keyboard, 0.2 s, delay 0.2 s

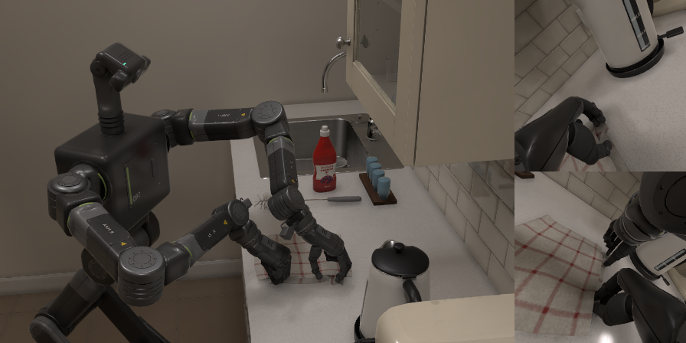R 10 949 1288, 2 100 5, 98 -1 -18, 0, tips 15 39 124, 24 51 126, 6 44 124, -10 43 56, -22 42 51. L 142 940 1279, 2 100 -3, -97 3 23, 33, tips 15 -23 124, 23 -71 125, 6 -71 125, -10 -40 66, -21 -39 59. Base. Camera 1875, -2 45 90, 100 4 0

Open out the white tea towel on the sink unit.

L> f1 thumb -1 12 3 index 1 -4 1 middle 0 -6 2 ring 0 0 1 little 0 0 2
